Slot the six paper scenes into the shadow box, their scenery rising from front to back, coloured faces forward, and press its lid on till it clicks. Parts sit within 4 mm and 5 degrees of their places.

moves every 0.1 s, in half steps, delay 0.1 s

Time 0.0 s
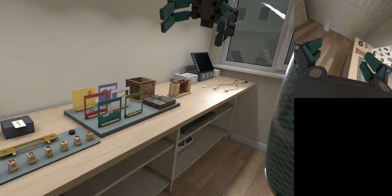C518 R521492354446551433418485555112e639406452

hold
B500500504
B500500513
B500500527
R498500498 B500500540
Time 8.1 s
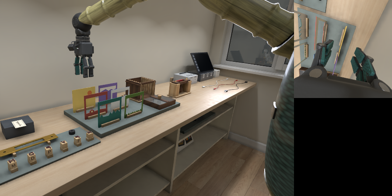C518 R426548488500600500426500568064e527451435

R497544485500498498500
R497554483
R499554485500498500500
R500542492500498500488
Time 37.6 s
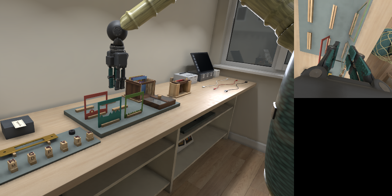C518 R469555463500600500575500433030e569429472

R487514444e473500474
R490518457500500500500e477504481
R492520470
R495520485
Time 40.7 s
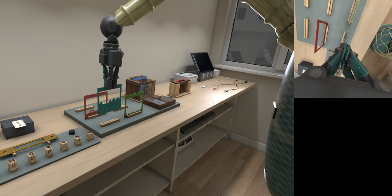C518 R466548451499600500575500434001e564426464

R511408535e548472514
R518426561e552484527
R525454587e549498539
R530482602e544508544
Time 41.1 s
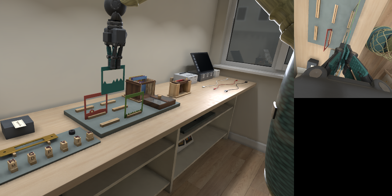C518 R469530460499600499575500434001e575420467

R532496604e541514547
R532498604e540518545
R532498604e538518543
R532498604e537520540
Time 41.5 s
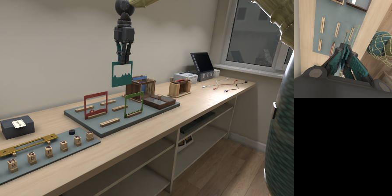C518 R476529483500600499575499434001e585423477

R532500604e535520540
R532500603e533522537
R532498603e530522535
R532500603e528526532
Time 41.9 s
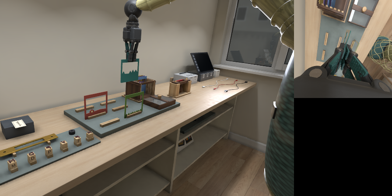C518 R483528506500600499575500434001e593427486

R532498603e526526532
R530498602e522528531
R529500598e519526528
R528500592e514526523
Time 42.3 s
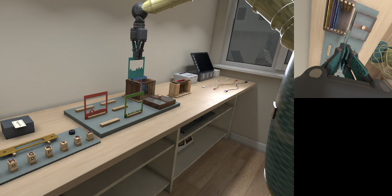C518 R491528529500600499575499434001e599433493

R524500581e510524520
R522502572e509524518
R519506559e503520515
R515510546e502518513
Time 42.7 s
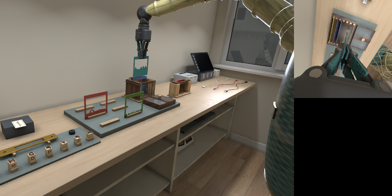C518 R496529546500600499575500434001e602439498

R510516533e500516510
R506520520e498514508
R502518511e499510506
R502512502
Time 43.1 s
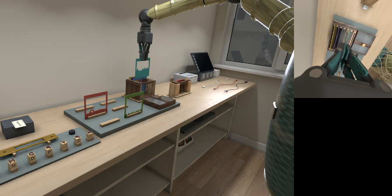C518 R498533553500600499575500434001e602443501

R500508498
hold
R498502498
hold
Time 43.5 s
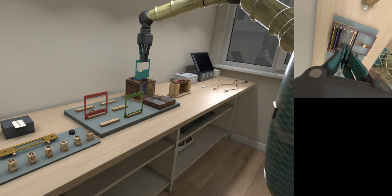C518 R498535553500600499575500434001e602444501

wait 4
R498498498
hold
hold
hold
R500506498
R499514496
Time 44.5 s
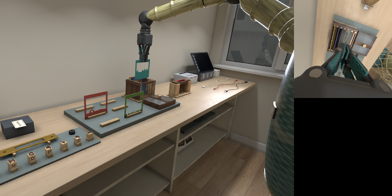C518 R498535553500600499575500434001e602444501

R498520498502500500500
R498524498
R500538498
R500562498
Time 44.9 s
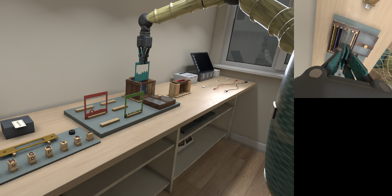C518 R498538553499600500575501434001e601445502

R498594498501500496500
R496592499
R498566498e489532512
R501548496
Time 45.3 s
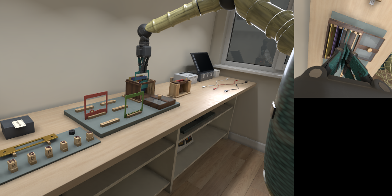C518 R498554553501600500575499434001e598450503

R499536496
R498526498
R498510498
hold
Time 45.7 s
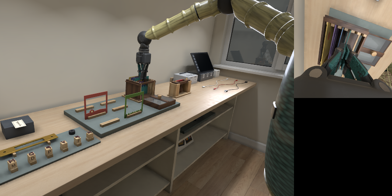C518 R498563553500600500575500434001e596454505

hold
R498498498500500500510
hold
R498490498500500500506
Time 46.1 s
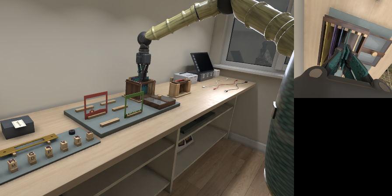C518 R498563553500600500575500434002e596455505

R500472498
R491454486
R477446461
R462458435
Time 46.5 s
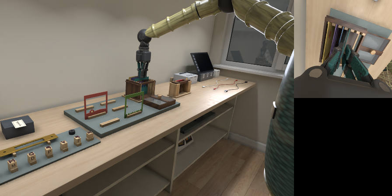C518 R497558552500600500575500434007e597452504

R451480419e472478476
R447496412500500500523
R447504410
R445502407
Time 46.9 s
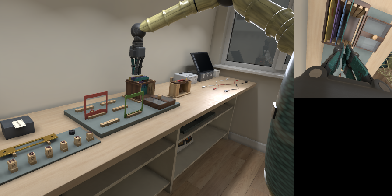C518 R487553536500600501575500434008e591446499

R446500405
R447500408e455490468
R447502410e455494468
R447504412
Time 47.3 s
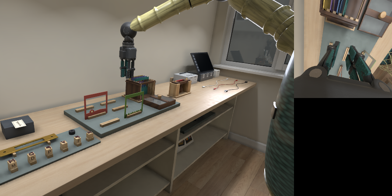C518 R475553516500600501575500434030e581443491

R445502409
R445500407
R447500410
R450502414e454502464
